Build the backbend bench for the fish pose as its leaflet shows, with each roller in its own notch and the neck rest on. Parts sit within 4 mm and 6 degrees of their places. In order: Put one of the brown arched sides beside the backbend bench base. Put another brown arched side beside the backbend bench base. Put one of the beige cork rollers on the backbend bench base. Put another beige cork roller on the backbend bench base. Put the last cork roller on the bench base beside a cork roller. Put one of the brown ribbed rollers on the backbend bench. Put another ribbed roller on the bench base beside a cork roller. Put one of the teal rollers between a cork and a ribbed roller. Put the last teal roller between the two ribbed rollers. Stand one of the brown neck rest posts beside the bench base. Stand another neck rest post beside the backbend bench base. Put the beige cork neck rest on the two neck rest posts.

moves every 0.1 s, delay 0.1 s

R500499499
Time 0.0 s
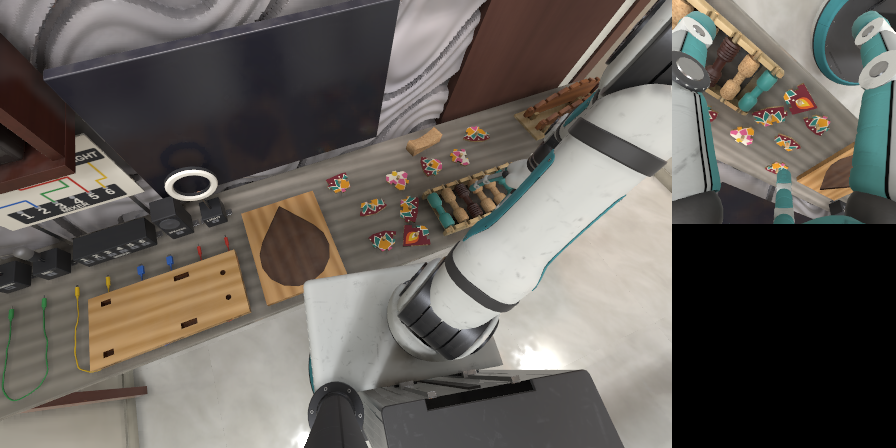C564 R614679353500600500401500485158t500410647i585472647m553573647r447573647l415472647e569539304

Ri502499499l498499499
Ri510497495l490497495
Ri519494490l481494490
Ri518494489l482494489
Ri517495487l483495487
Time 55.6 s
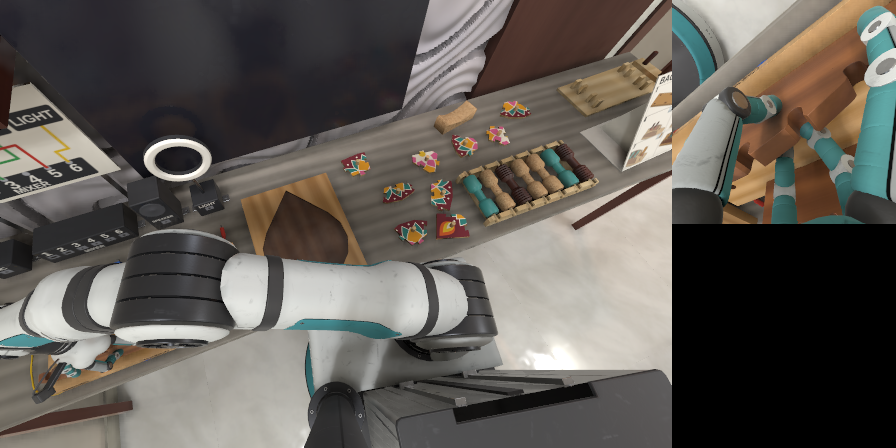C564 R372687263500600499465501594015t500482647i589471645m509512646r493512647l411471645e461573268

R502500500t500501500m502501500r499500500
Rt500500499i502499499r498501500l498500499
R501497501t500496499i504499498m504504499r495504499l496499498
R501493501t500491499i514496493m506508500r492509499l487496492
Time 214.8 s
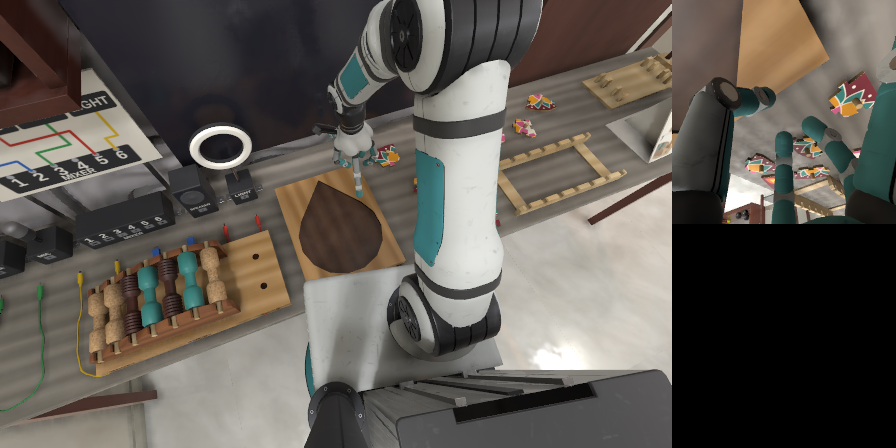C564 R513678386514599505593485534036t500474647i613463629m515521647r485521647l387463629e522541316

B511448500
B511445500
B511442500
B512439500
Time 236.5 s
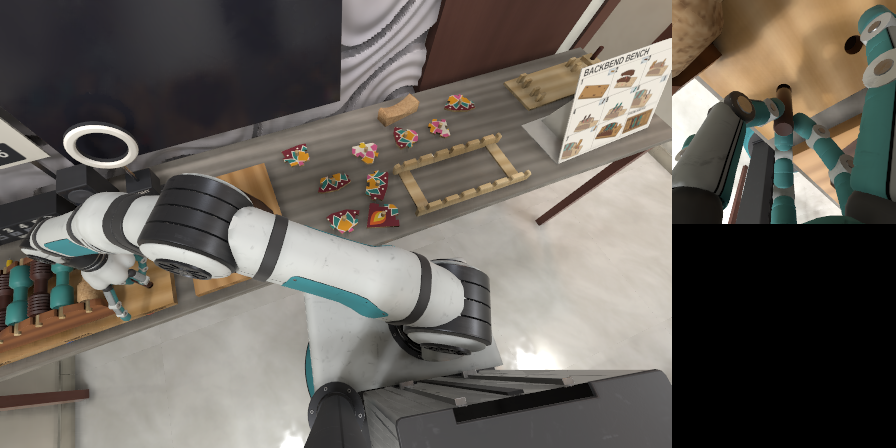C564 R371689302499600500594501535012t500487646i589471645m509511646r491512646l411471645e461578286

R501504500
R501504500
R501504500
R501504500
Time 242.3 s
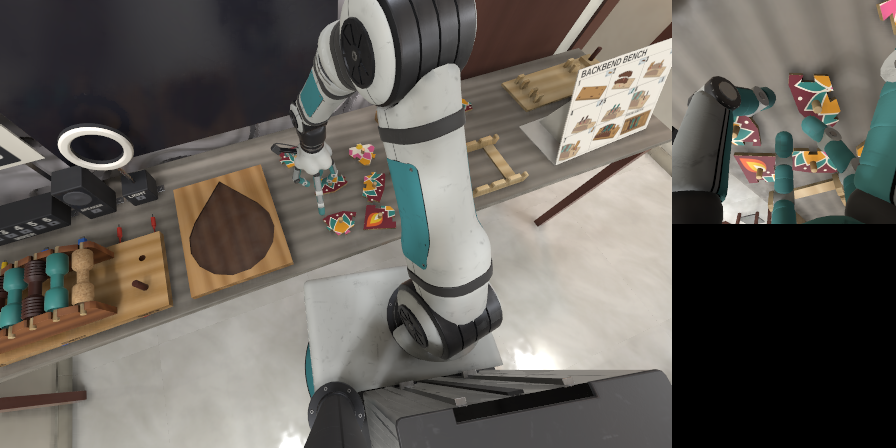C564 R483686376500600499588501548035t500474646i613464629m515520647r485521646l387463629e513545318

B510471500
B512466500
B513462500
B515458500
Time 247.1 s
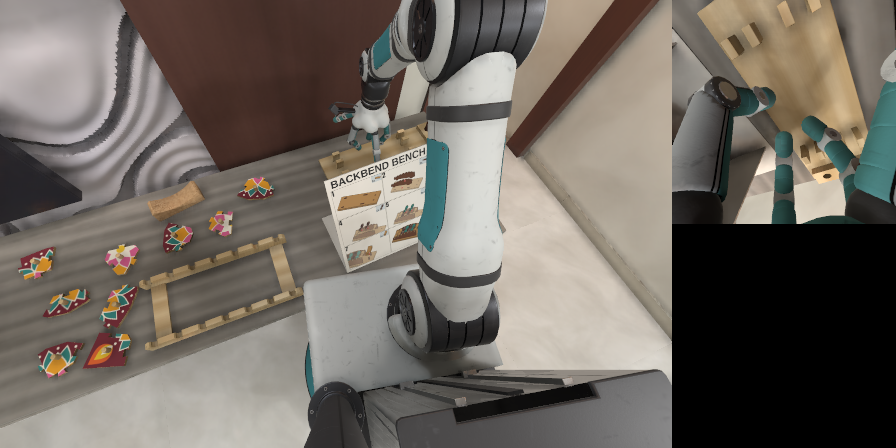C564 R523677403499600499585502552035t500474646i613464629m515520647r485521646l387463629e531546326

R546500530501498499500
R546500530501498499500
R546500529501498500500
R545501530501498500500
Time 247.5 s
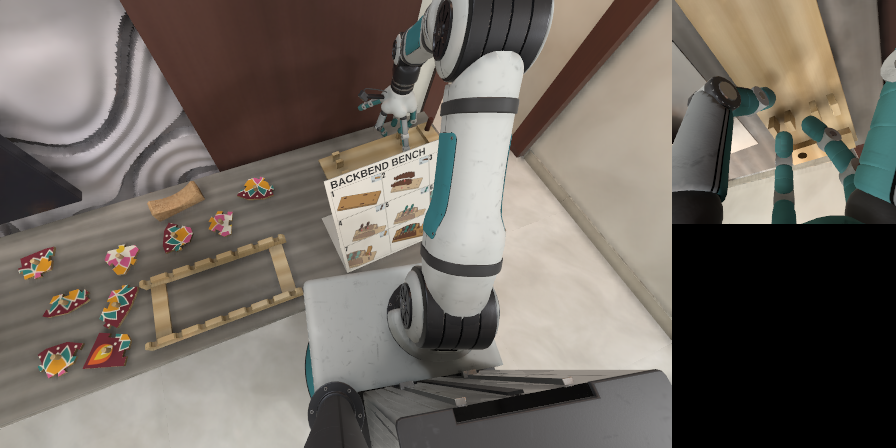C564 R543677416499600499584501555035t500474646i613464629m515520647r485521646l387463629e540553333

R545502530500498499500
R545503530500498499500
R543504528501498500500
R540506526
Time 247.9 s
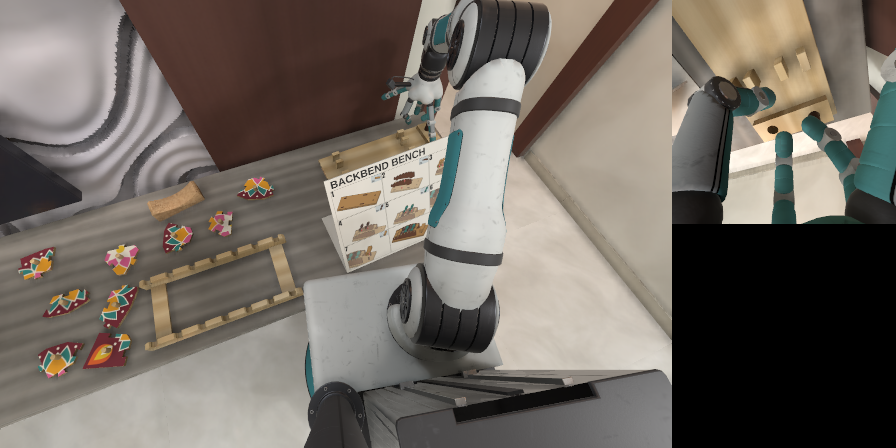C564 R563678430499600499582501558035t500474646i613464629m515520647r485521646l387463629e549564341

R534508522501499499500
R527509517
R517511511
R510512506
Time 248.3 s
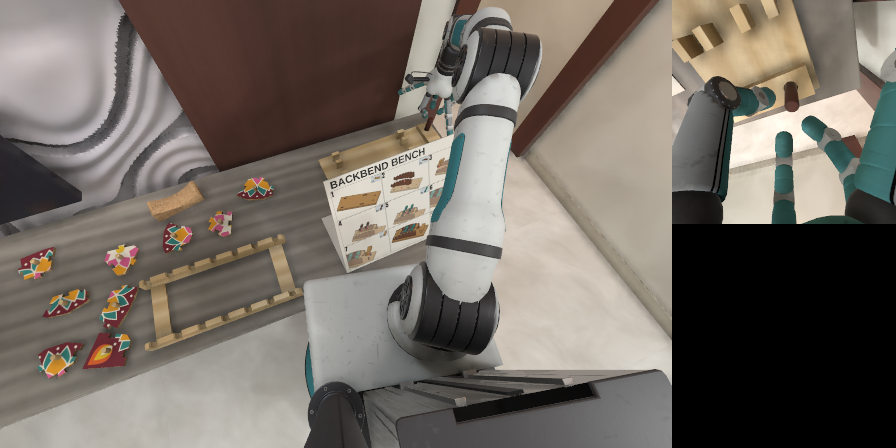C564 R577683439500600499581501559035t500474646i613464629m515520647r485521646l387463629e556579349

R504508503
R501502500
R500499499
hold
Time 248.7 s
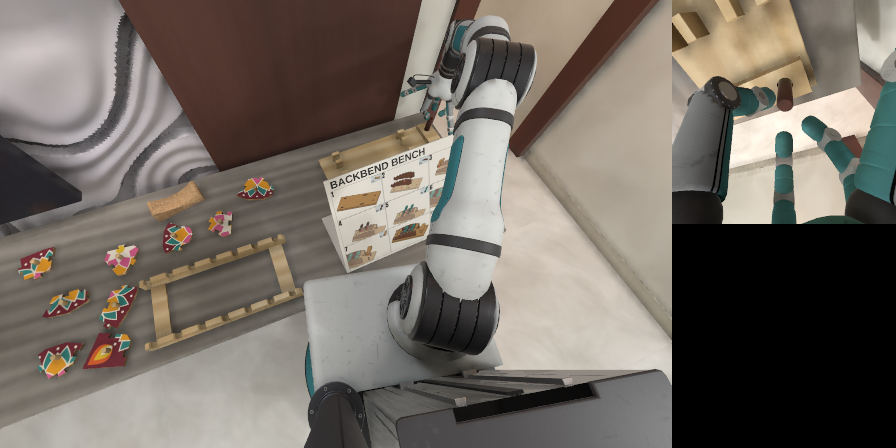C564 R578686440500600500581500559035t500474646i613464629m515520647r485521646l387463629e557581349

R500500499t500501500m498498500r501499500
R500508499t500504500m497496500r503496500
R499516499m497496500
R499519500t500504500m496495500r503496500
R500517499t500504500m496495500r503496500
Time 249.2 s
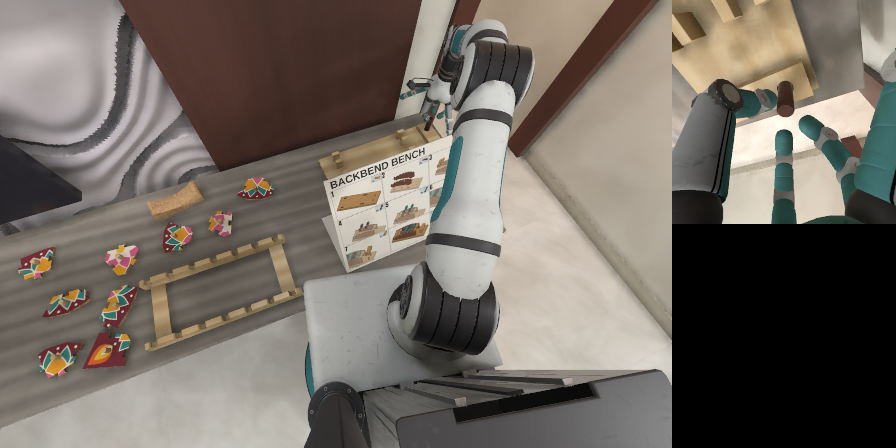C564 R578689440500600500581500559029t500477646i613464629m513518647r487518647l387463629e557583350

R500509498t500504500m496495499r503496500
R500502499t500504500m496495499r503496500
Rt500504501m497495500r503496500
Rt500504500m497496500r503495500
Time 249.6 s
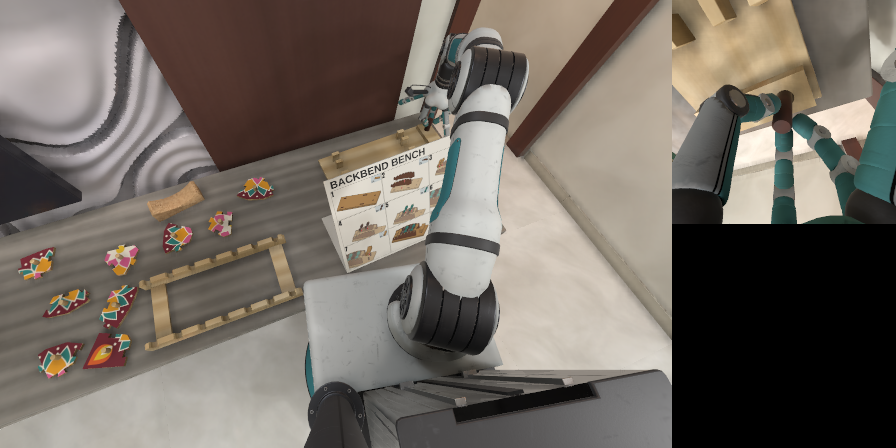C564 R578694440500600500581500559017t500482646i613464629m509512647r490514647l387463629e557586351

Rt500501500m499499500r501499500
Rt500507496i498500501m496495496r504495496l501501501
Rt500513492i495501505m493491493r507491493l504502504
Rt500517490i494502505m491488491r509488491l507502506
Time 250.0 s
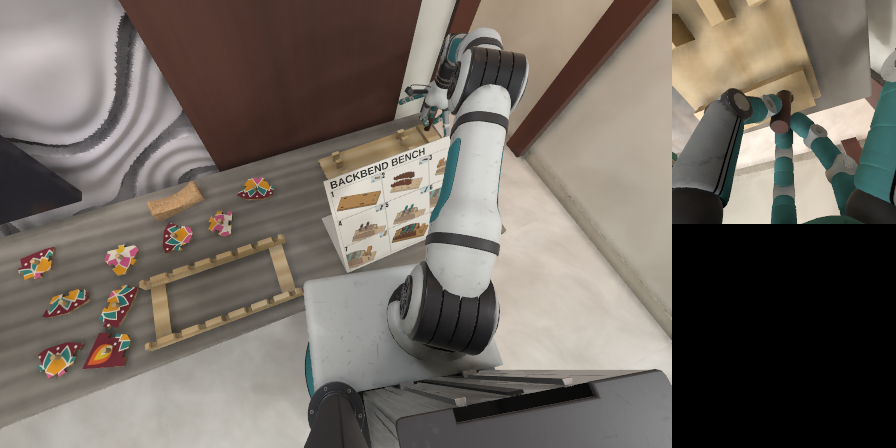C564 R578694440500600500581500559013t500483647i612464630m507510647r491512647l388463630e557586351

R500496499t500515490i494502505l506502505
R500485499t500515491i494502505l506502505
R499473498i494502505l506502505
R494472494i494502504l506502505
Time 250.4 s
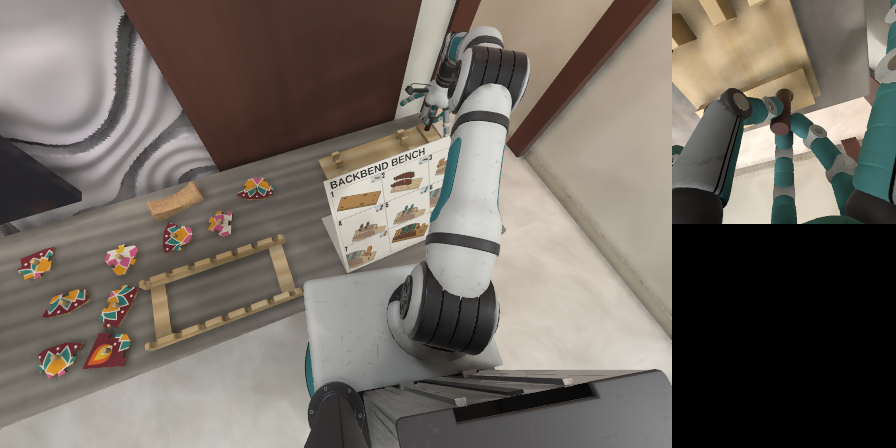C564 R578692440500600500581500559011t500485646i605466636m507510646r492512647l395466636e557584351

R487478490i494502504
R477484484i495502503
R469487477500501500500i494502504
R463490472
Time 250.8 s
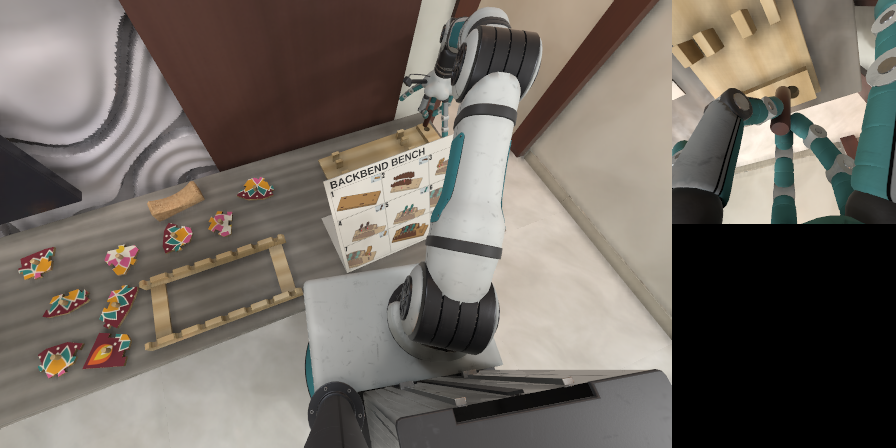C564 R572682436500600500581500559011t500485646i598468641m507510646r492512647l400468640e554574347

R459492470500501501500
R458495470500502501500
R459496470
R458497470499502500500
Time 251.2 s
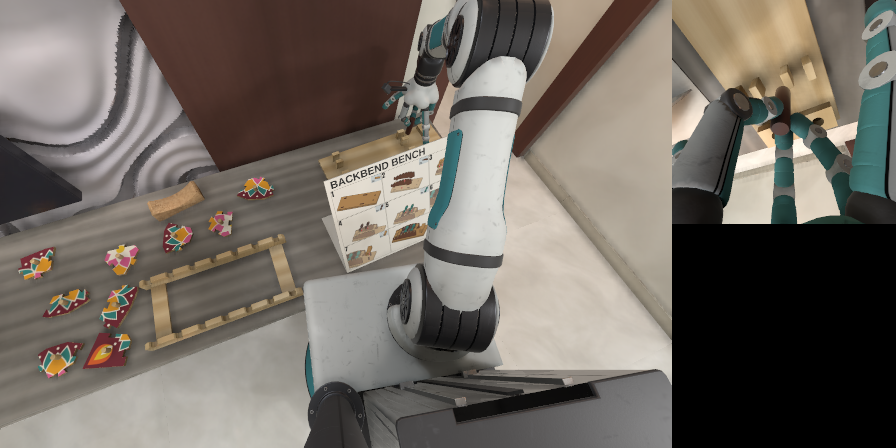C564 R553679423500600501583500556011t500485646i593470644m507510646r492512647l400468640e544557337

R458498470499502500500
R458498469
R459498469500502501500
R459498469
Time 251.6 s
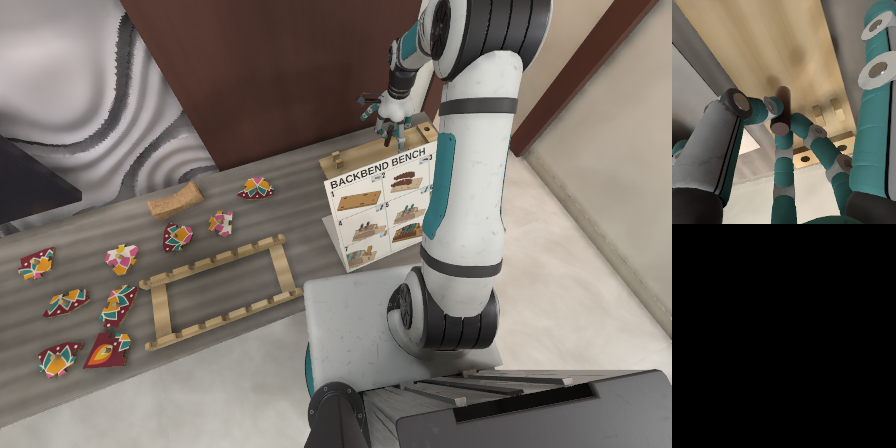C564 R536678411500600500584500555011t500485646i593470644m507510646r492512647l400468640e538551331

R459498470500502500500
R458498470499502500500
R458498470499502501500
R459498469500502501500
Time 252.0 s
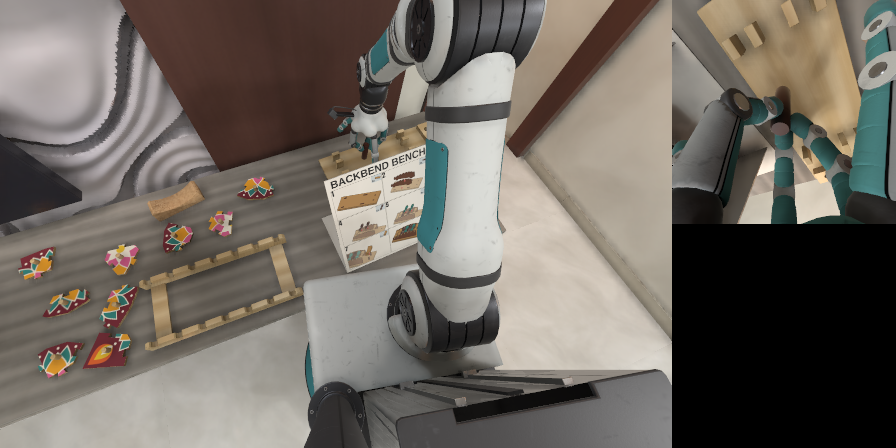C564 R515678396500600500586500552011t500485646i593470644m507510646r492512647l400468640e528544322

R459498469
R459498470499502500500
R459498470
R459499470500502501500
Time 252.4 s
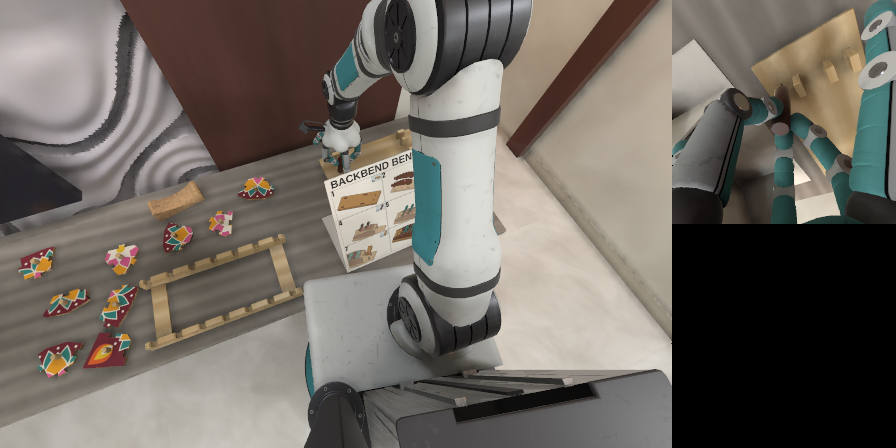C564 R499677385501600500587499549011t500485646i593470644m507510646r492512647l400468640e522542317

R460499470500502501500
R461499471
R464501472500501501500
R469502477
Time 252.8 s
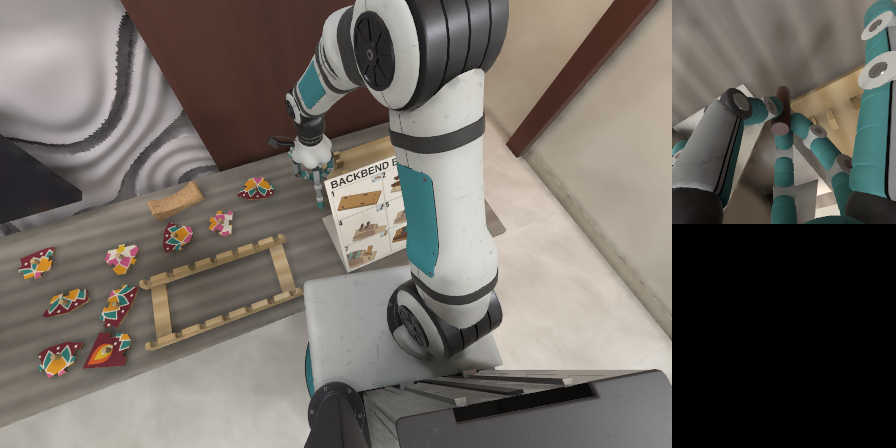C564 R479677371500600500588499547011t500485646i593470644m507510646r492512647l400468640e514540310

R476503482
R483504487
R489505491
R495503495
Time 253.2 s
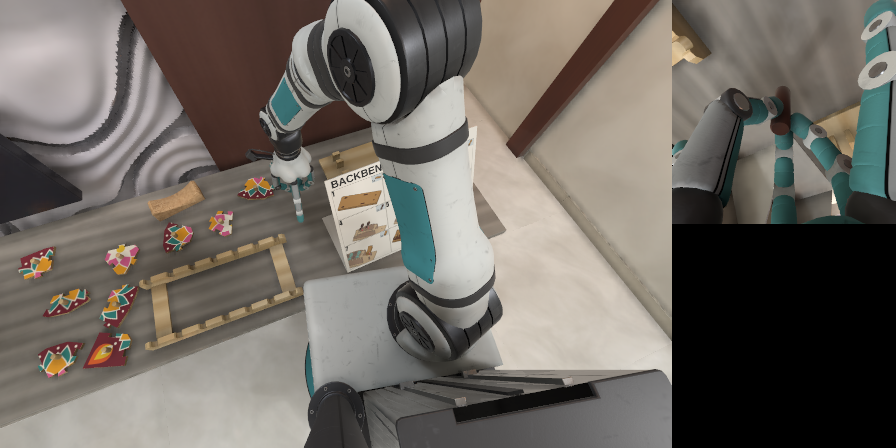C564 R469679364500600501588500547011t500485646i593470644m507510646r492512647l400468640e510541309

hold
hold
hold
hold
hold
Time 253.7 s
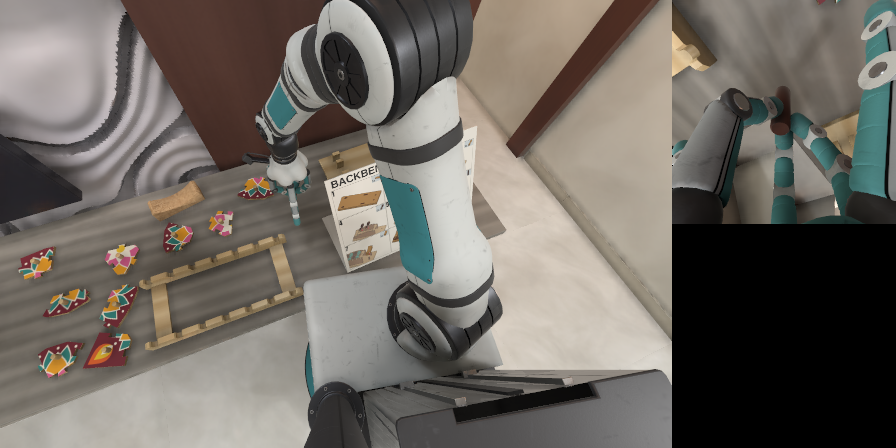C564 R468680363500600500588500547011t500485646i593470644m507510646r492512647l400468640e509541309

B500502500
B499505500
B498509500
B497514500
Rt500514492i501500499m492488491r508488491 B497518500
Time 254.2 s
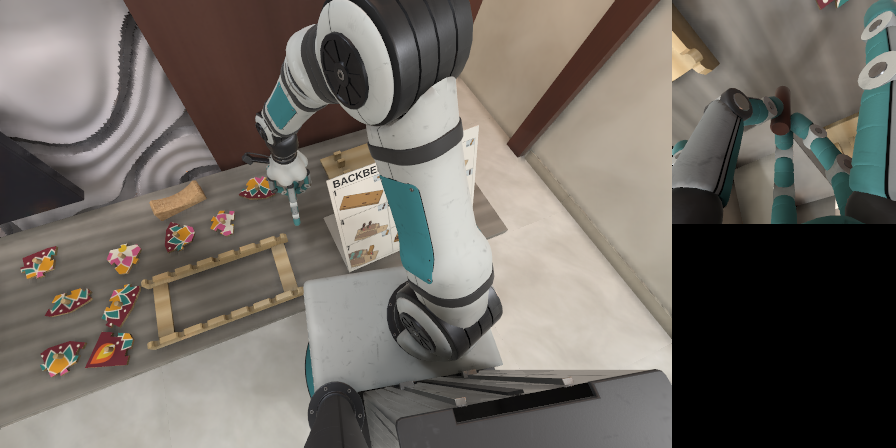C564 R467680363500600500588500547011t500485646i593470644m507510646r492512647l400468640e509541309

B496521500
B495525500
Ri498500501 B494529500
R501499499 B493532500
